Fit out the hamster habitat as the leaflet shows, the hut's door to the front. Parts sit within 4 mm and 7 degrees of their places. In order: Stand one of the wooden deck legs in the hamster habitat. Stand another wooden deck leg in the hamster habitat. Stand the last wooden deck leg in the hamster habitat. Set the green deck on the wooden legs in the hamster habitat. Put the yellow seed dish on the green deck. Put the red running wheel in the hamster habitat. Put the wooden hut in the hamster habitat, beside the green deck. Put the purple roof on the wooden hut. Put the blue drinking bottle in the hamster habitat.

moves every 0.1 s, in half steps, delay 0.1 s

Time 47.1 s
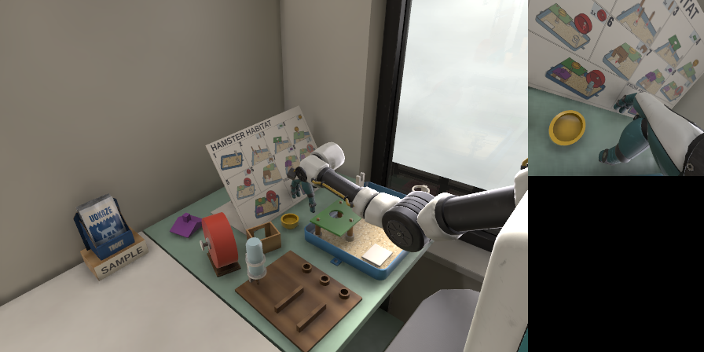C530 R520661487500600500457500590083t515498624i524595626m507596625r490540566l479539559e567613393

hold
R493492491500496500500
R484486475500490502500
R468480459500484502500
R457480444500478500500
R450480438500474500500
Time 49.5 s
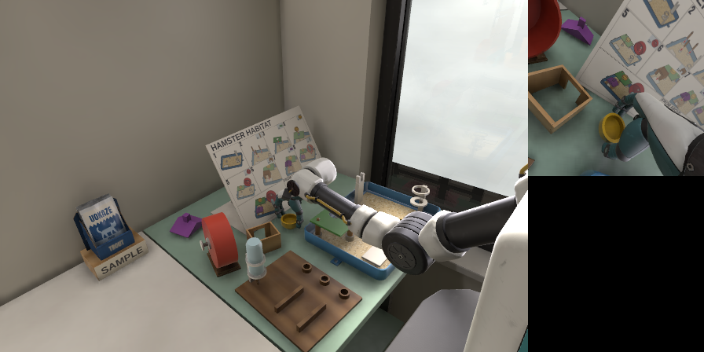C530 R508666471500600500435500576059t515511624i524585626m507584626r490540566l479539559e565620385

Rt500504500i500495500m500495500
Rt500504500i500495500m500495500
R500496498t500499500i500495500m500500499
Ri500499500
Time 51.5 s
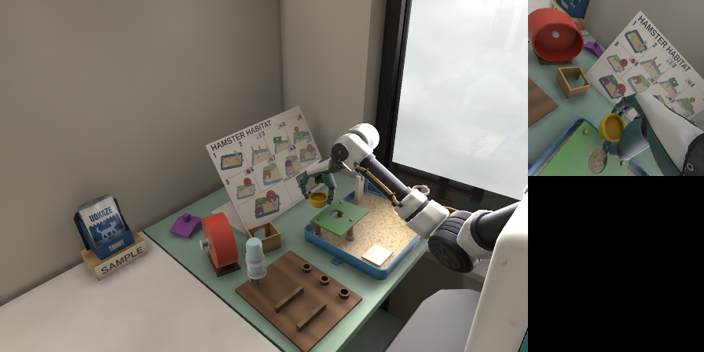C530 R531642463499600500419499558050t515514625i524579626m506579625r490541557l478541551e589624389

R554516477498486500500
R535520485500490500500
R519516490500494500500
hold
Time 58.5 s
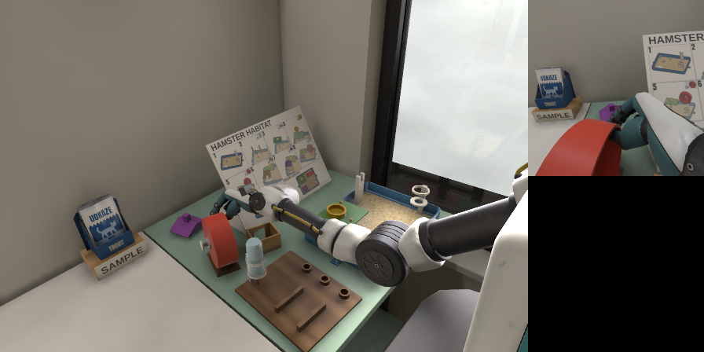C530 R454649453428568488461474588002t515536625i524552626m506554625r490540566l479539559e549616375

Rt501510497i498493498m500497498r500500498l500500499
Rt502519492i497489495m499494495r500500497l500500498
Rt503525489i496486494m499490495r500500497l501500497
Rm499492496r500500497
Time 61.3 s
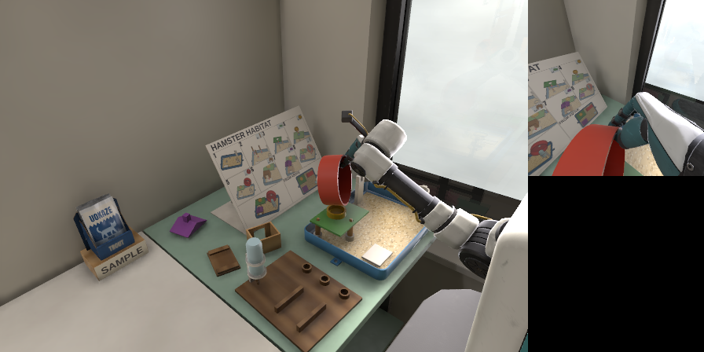C530 R554623479453580537551491585000t513538624i520550625m505551624r490543556l478541551e613625385

R613502530516522499500
R613504532516520499500
R610512534516518501500
R602516535516514502500t503524490i500488495m500490495
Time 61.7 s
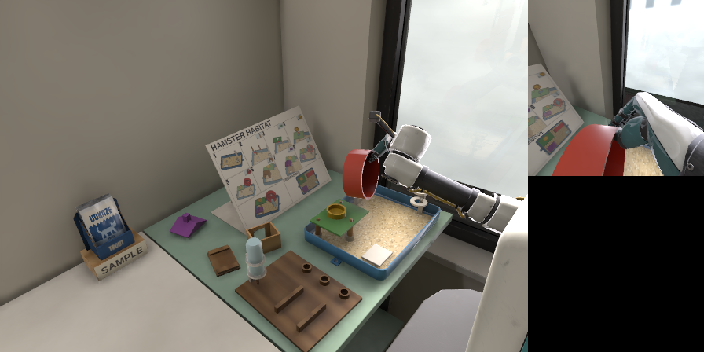C530 R577624486460576551563482576000t513538624i520550625m505551624r490543556l478541551e637612386

R580528535516512502500
R550538536514510503500
R519540532510506501500
R494528527i499490496
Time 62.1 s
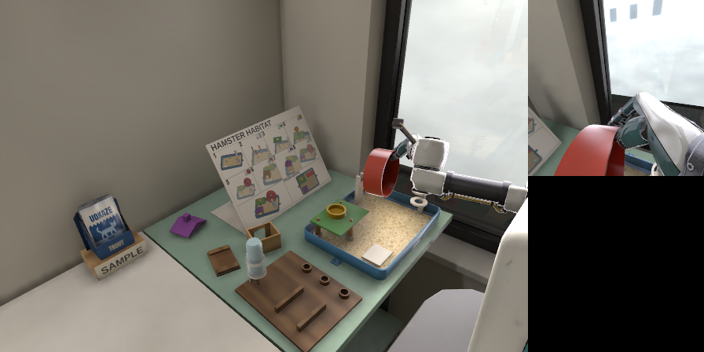C530 R590629492463570561568476569000t513538624i521549625m505552624r490543556l478541551e644607385

R484514518
hold
hold
R500496498
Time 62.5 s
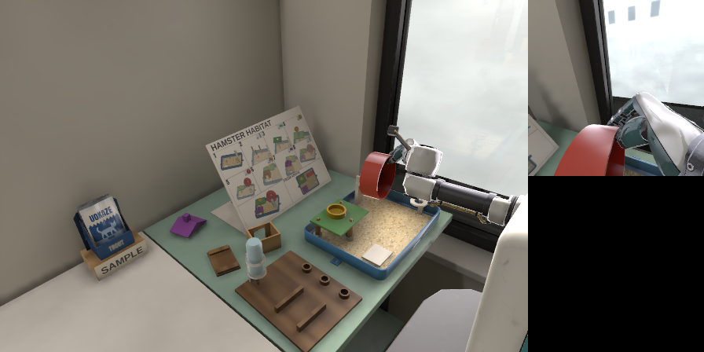C530 R589633497463569562569475568000t513538624i522550625m505552624r490543556l478541551e636614384

hold
R498496498500502502500
R494494499502506504500
R490490501504510504500
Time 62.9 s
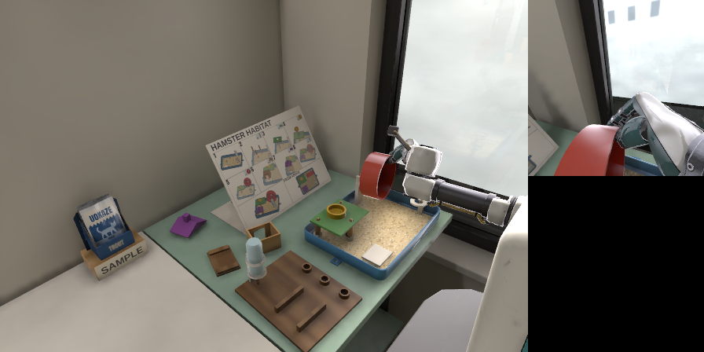C530 R589633497463569563569475568000t513538624i522550625m505552624r490543556l478541551e635615384

R488490501507514505500
R486490501505514506500
hold
R494494499502504502500
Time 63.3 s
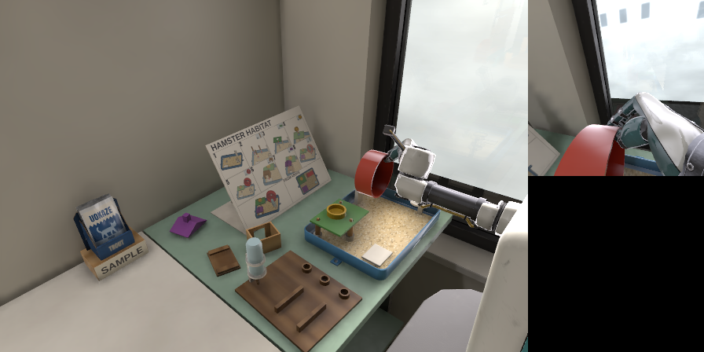C530 R587632497467566568575475561000t513538624i522550625m505552624r490543556l478541551e629619384

hold
hold
hold
hold
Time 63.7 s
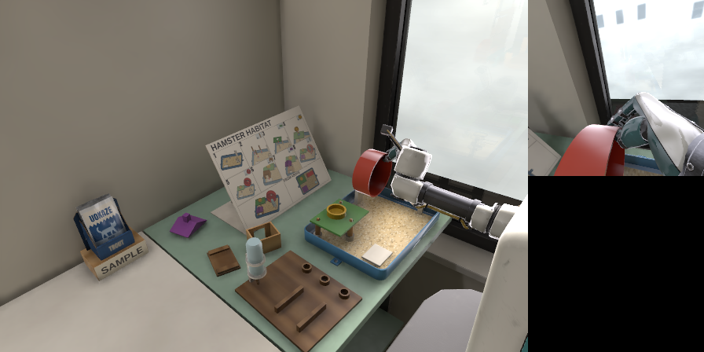C530 R587632497467565569576475560000t513538624i522550625m505552624r490543556l478541551e628620384

hold
R498496498
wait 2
R498498498
R498500498
R498502498
R498506498
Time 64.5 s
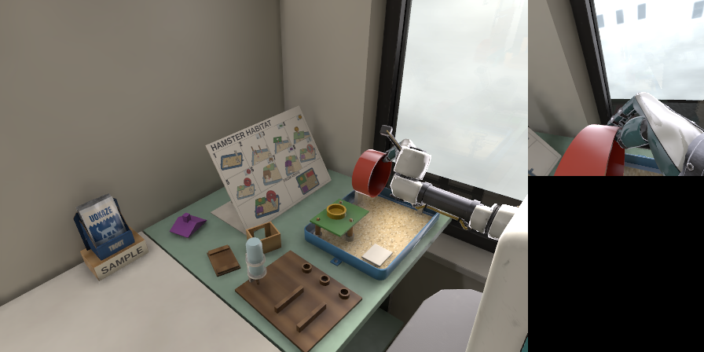C530 R586632498467565569576475560000t513538624i522550625m505552624r490543556l478541551e628620384

R500510498
R500514496
R500514496
R498518496
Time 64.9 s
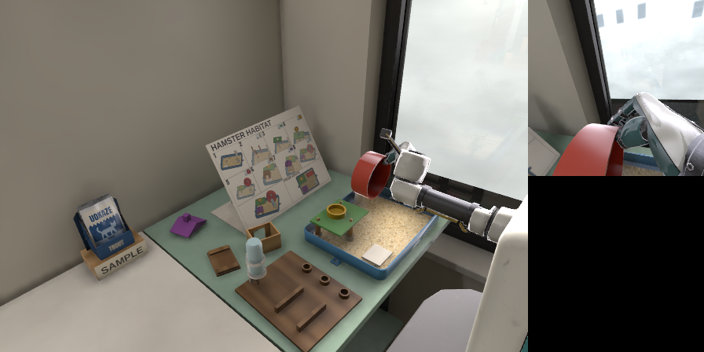C530 R587635498467565569576475560000t513539624i522550626m505552624r490543556l478541551e627621383

R498520498t504523490m500489494
R496524498
R496522498
R496522498t502522490i498486494m502491495
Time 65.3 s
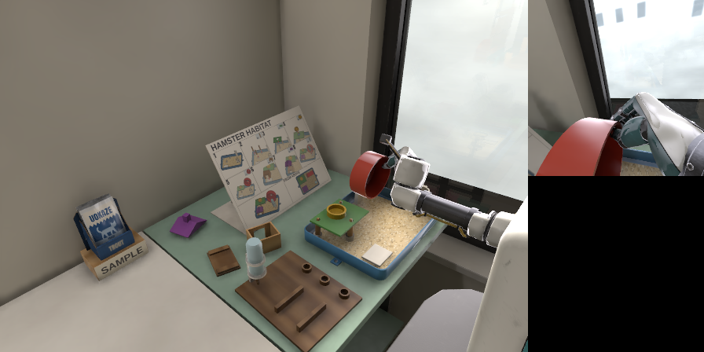C530 R587640497467565569576475560000t515540624i523553626m503550624r490543556l478541551e625623382

R498512498
hold
Rt500521490i495488495m499489493
R500498498
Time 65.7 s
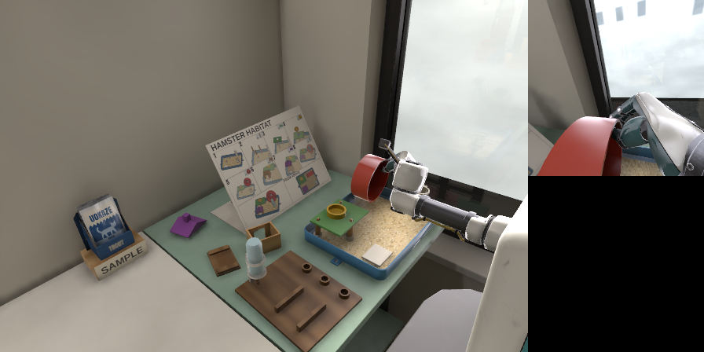C530 R586642497467565569576475560000t515539624i526552626m505551624r490543556l478541551e625623381

hold
Rm504493495
R500494498
R498482498
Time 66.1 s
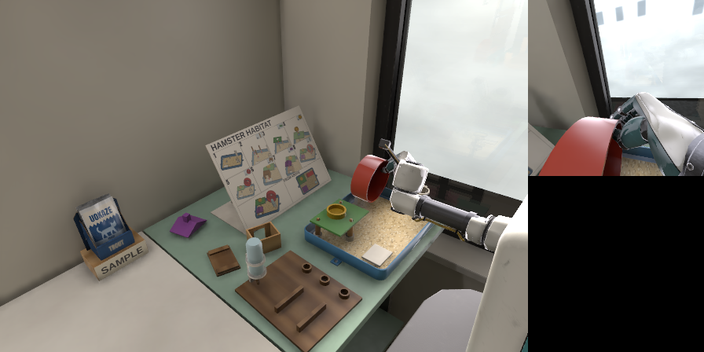C530 R586642497467565569576475560000t515540623i525552626m506552624r490543556l478541551e625623381

R500470498t500521492i496487495m499489494
R500462498
R500462498
R498474498t503523490i497491496m503490494
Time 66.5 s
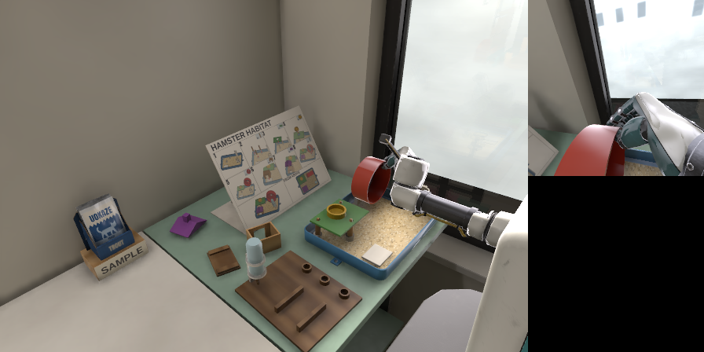C530 R586636498467565568576475560000t512538624i524549625m501551624r490543556l478541551e627622382

hold
R500494498500500502500
hold
hold
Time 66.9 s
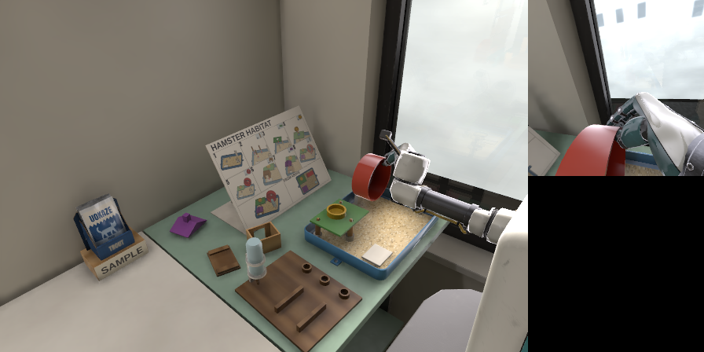C530 R586635498466565569576476560000t512539624i523550625m504553624r490543556l478541551e627621383

hold
R498498498
R498500496t504522491i497489496m501488494
R498504496
R498506498
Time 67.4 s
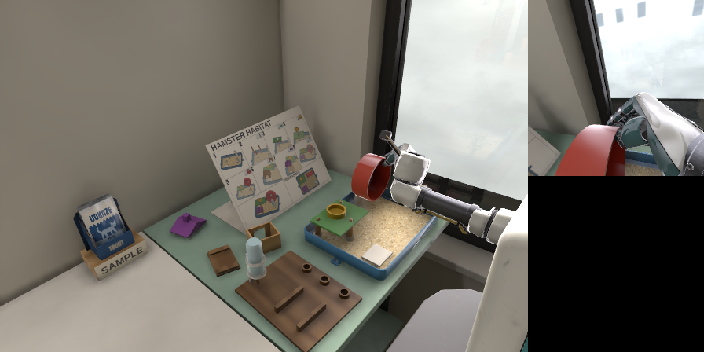C530 R586636497466565569576476560000t512539624i523550626m502552624r490543556l478541551e627621383

R500512498
R500518498
R500522496
R498520498
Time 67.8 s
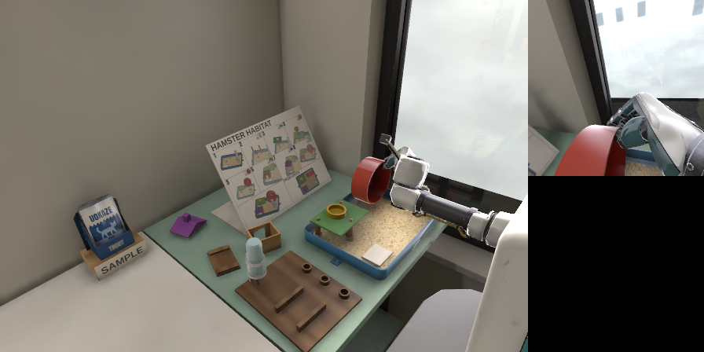C530 R586639497466565569576476560000t512538624i523549625m502552624r490543556l478541551e626622382

R498510498
hold
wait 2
Rt502512496i499495498m502493497
Rt500499500i500501500m500499500
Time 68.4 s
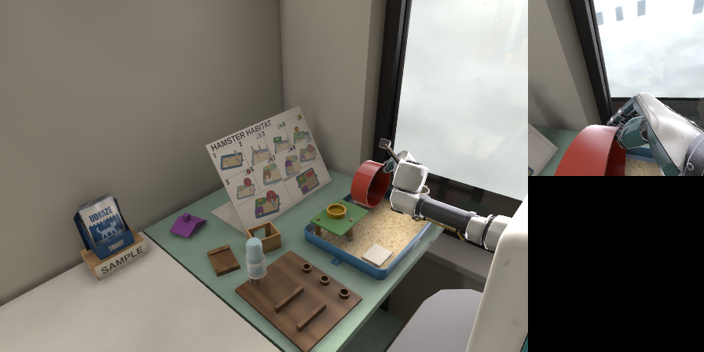C530 R586641498466565569576476560000t512538624i523549625m502552624r490543556l478541551e625623381

R500494500t500498500i500502500m499502500
R500492496t500496500i500504500m499504500
R509488485t501491500i500514500m499512500r500499502l500499501
R517482470t503477500i500522501m500525501r500498506l501498505
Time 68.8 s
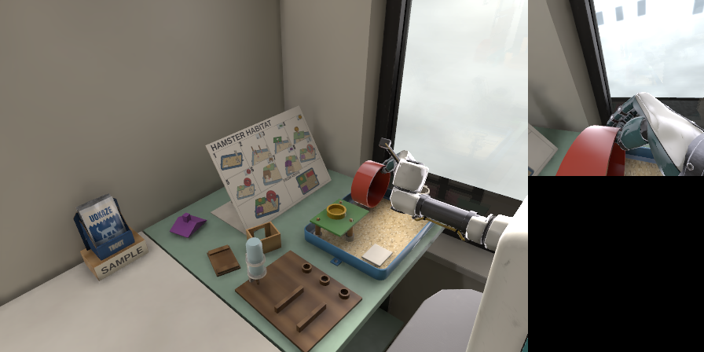C530 R586641498466565569576476560003t512535624i523551625m501554624r490543556l478541551e625623381

R526468455504492496500t503469500i501532500m502530501r500499504l500499504
R523454448505482489500t502465500i500538500m501536501r500497504l500499503
R501440446508468479500t501474499i500531499m504528500r500499505l500499504
R469432449509456471500m504516499
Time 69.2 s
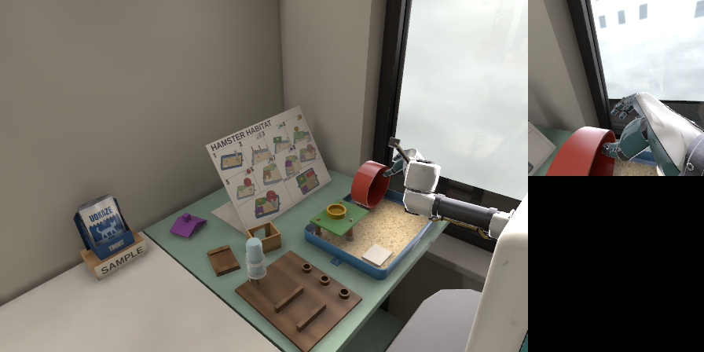C530 R590636491465564568572473563069t515504625i524587627m502588626r490541561l478540555e639617379

R437442450511448467500r500501503l501500504
R421460451513446467500r500500502l501500502
R411476454513446467500r500500501
R408482456513446467500m500501500
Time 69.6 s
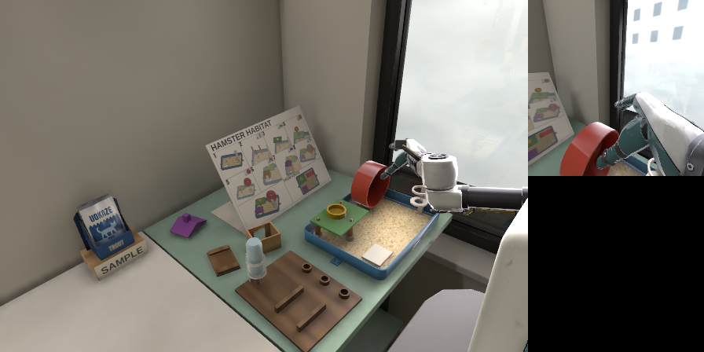C530 R579626480457568560538454580096t515490624i524602626m506604625r490540566l479539559e653599382

R406488459513448467500
R406494461513448467500
R410500466511452469500
R417502470509454471500
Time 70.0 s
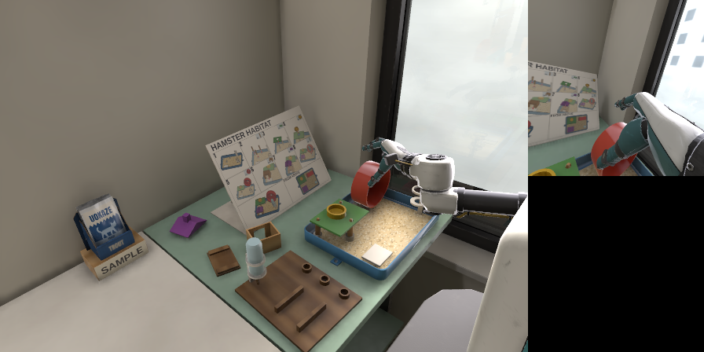C530 R564624472454573551503444583096t515490624i524602626m506604625r490540566l479539560e650606380

R421504471510456473500
R421506471512456473500
R421508473512458473500
R419508473511456471500
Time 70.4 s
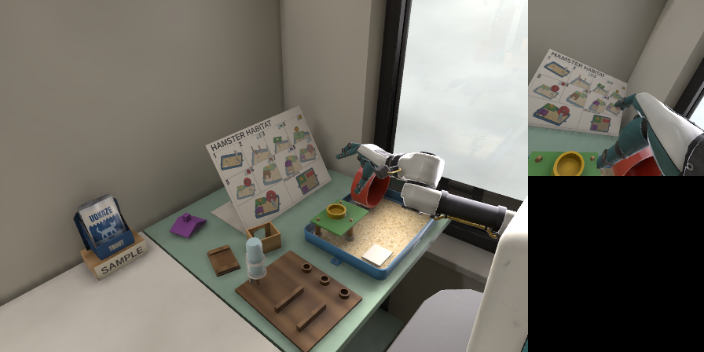C530 R549626466454578542469441575096t515490624i524602626m506604625r490540566l479539560e638619376

R417512472511454471500
R413516470513452469500
R409520468513448467500
R405522469513446465500
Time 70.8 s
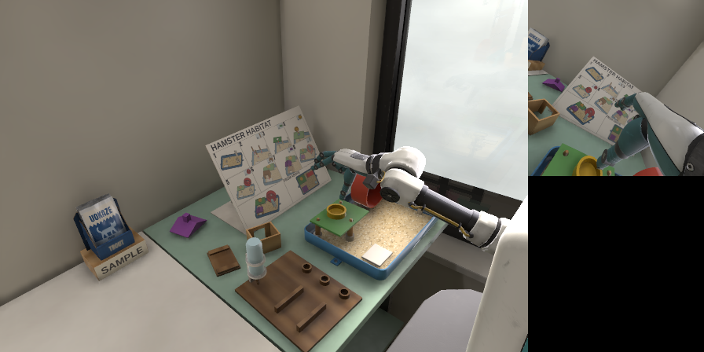C530 R532629460458584535436446554096t515490624i524602626m506604625r490540566l479539560e618628377

R403524469513446465500
R405528469513446465500
R405530469513446465500
R407534471513446465500
